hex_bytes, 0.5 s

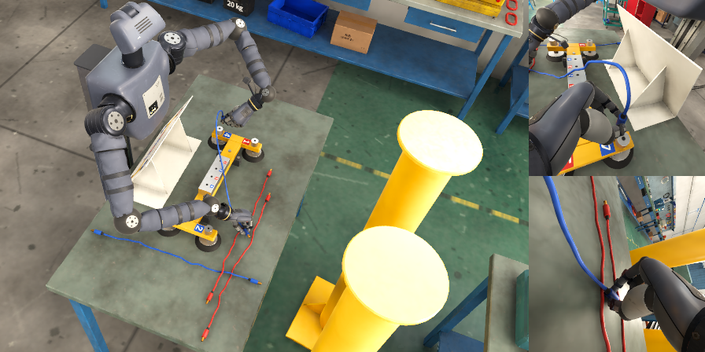R 102 1642 1027, 31 90 -30, 85 -12 51, 2, tips 14 35 124, 18 59 126, 7 45 63, -10 43 56, -22 42 51. L -16 1483 1486, -64 70 30, 37 -5 93, 4, tips 13 -32 124, 16 -58 125, 7 -45 63, -10 -43 56, -22 -42 51. Base. Camera 2478, 8 78 62, 99 -11 0

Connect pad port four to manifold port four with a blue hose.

7468315EA804923827FFF80B78D83A7E486C83B8008008008008008008008008007F380B82D7FA80D80FFFF800800800800800800800800800800800800800800800800800800
